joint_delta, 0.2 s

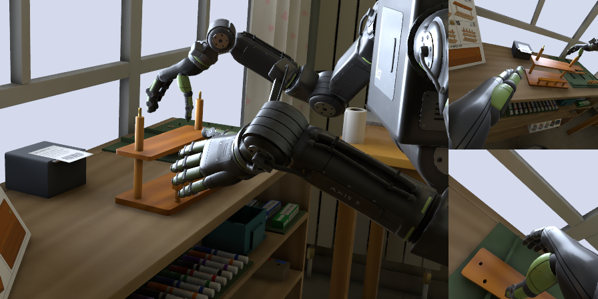R joints 18 48 4 100 36 -80 22, 505 -466 102, 6 -1 -100, 95 -32 5, 82, tips 15 -2 125, 21 95 125, 4 95 126, -13 96 122, -27 97 106. L joints -5 52 11 122 103 -72 21, 336 201 158, -34 -74 -57, -93 37 7, 30, tips 56 -104 74, 27 -144 97, 4 -154 102, -18 -145 98, -40 -123 85. Torso joints 383. Base. Camera 372 1247 469, 0 -97 -26, -100 -1 6

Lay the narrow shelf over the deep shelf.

R453478558482485503463501t500500500i500499501m500500500r500500500l500500501 L499499499499499500498499t500500501i500500500r500500500l500500499 T501 B500500500
